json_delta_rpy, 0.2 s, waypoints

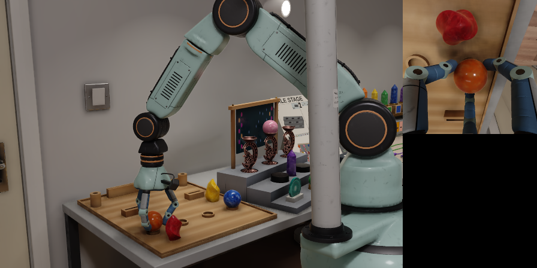R 409 290 39, -3 4 -100, 43 90 3, 46, tips 0 -30 146, 28 16 146, -28 16 146. Base. Camera -535 857 469, 78 -60 -18, -62 -79 -2

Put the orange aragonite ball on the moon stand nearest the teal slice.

{"arm": {"position": {"x": 0.0, "y": 0.0, "z": 5.0}, "rotation": {"roll": 0.0, "pitch": -0.5, "yaw": -0.1}, "grip": 0.23, "thumb": {"thumb_x": 0.0, "thumb_y": 21.1, "thumb_z": -8.5}, "index": {"index_x": -28.0, "index_y": -15.3, "index_z": -13.8}, "middle": {"middle_x": 28.2, "middle_y": -16.2, "middle_z": -14.4}}, "base": {"forward": 0.0, "left": 0.5, "turn_left": 0.0}}
